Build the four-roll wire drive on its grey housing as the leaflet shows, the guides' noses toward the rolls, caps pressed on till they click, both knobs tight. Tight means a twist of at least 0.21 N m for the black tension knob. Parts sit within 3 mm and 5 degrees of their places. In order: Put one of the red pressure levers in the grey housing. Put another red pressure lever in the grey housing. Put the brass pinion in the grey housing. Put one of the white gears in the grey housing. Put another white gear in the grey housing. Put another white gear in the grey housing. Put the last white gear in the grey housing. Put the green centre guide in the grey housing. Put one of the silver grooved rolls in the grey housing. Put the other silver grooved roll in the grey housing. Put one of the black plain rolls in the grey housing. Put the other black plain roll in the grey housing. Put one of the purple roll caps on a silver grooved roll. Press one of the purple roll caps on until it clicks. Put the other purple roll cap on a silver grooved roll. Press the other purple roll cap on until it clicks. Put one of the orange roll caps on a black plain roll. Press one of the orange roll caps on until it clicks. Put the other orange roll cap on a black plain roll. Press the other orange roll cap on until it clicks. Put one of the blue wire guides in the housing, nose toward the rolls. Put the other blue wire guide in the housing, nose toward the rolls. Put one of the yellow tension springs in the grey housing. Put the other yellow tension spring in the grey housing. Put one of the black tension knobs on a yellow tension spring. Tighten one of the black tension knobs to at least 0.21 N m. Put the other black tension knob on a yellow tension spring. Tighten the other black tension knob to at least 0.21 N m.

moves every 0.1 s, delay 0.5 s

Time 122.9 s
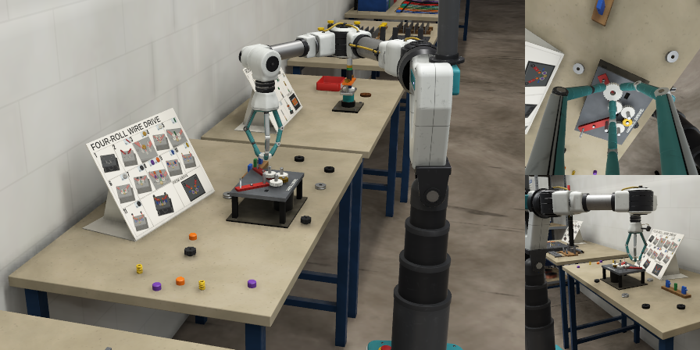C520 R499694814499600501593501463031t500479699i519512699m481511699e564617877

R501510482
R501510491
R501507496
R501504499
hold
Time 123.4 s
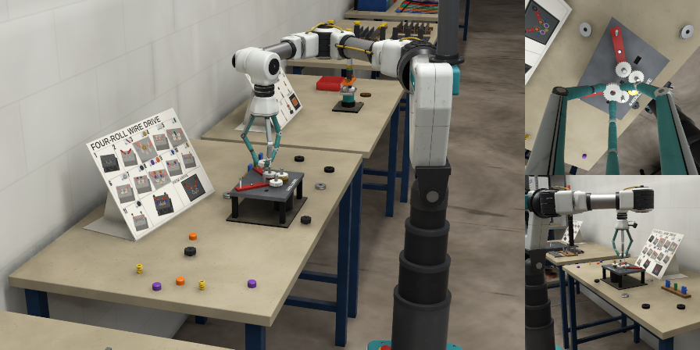C520 R498692791500600500597500475031t500479699i519512699m481511699e547616865

hold
hold
hold
hold
R500499499
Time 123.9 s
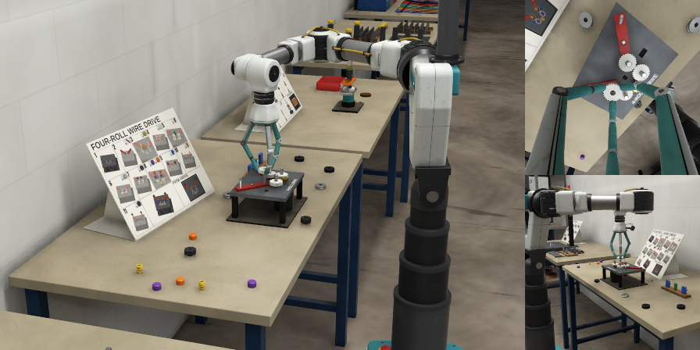C520 R498696788500600500597500477031t500479699i519512699m481511699e544618863

R500501499
R500503499i487492496m514492495
R501504499
R501505499
R501505499
R501505499
R500505499
R500505499
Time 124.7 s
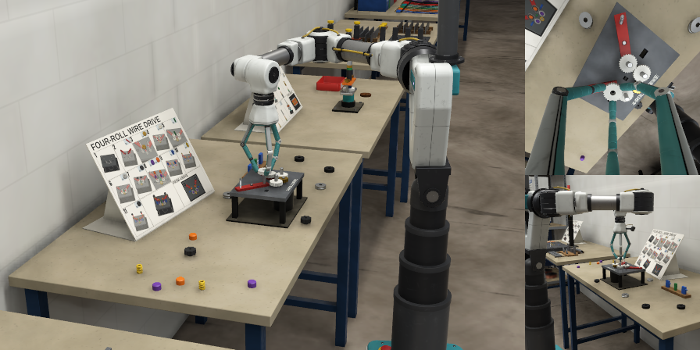C520 R498697788500600500597500476031t500479699i519512699m481511699e544618863

R500505500
R500505500
R501505500
R501505499
R501505499
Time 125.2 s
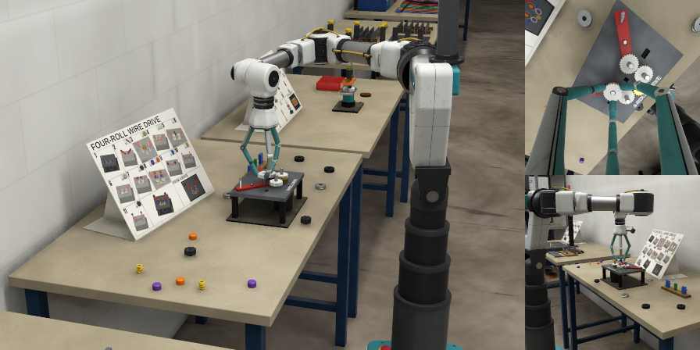C520 R498699788500600500597500476031t500479699i520511699m481511699e544620863

R501505499
R501505499
R501505499
R500504499
hold
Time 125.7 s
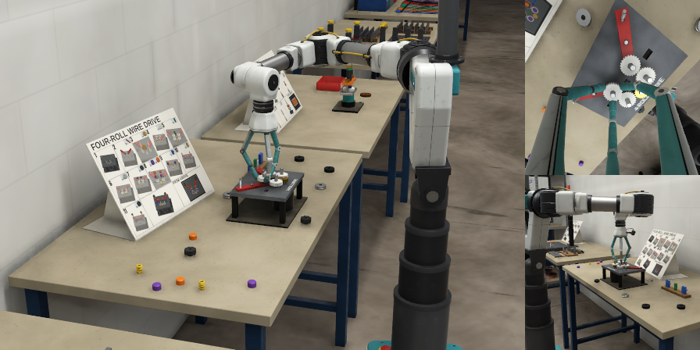C520 R498702788500600500597500476031t500479699i520511699m481511699e544621863

hold
R501501499t500507498i490494497m510494497
Rt500502499i497498499m503498499
Rt500499500i501500500m499500500
R501500499t500499500i501501500m499501500
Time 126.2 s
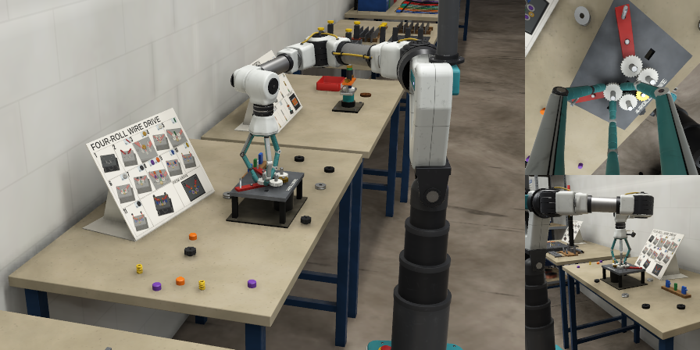C520 R498704788500600500597500476031t500479699i520511699m481511699e544622863

Rt500498500i501501500m499501500
R501497499t500498500i502501500m498501500
R501491499t500495500i503502500m496502500
R501482499
R501471499500501500500
R501462501500504500500
R500454510500512500500e510480509
